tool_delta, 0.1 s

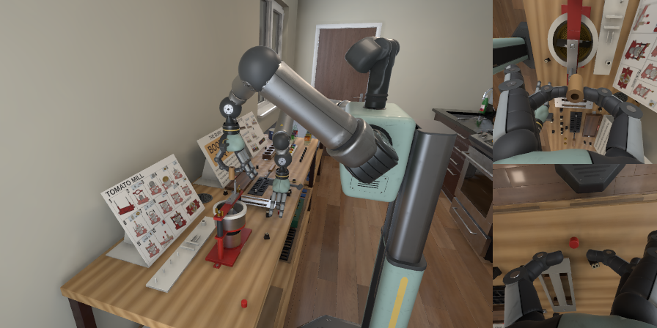R 161 632 1097, 0 100 0, -32 0 -95, 32, tips 0 -26 129, 23 102 129, 0 24 131, -23 96 135. L -50 387 921, 1 100 -3, -94 2 35, 17, tips 0 19 128, 23 -87 142, 0 -16 130, -23 -84 143. Base. Camera 676, 0 36 93, 100 -1 0

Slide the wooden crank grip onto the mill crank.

R500499519500500500501t500500500i500500500m500501500r500504496 L493488500500500498485t500495497i500497498m500509496r500495497 B500500500
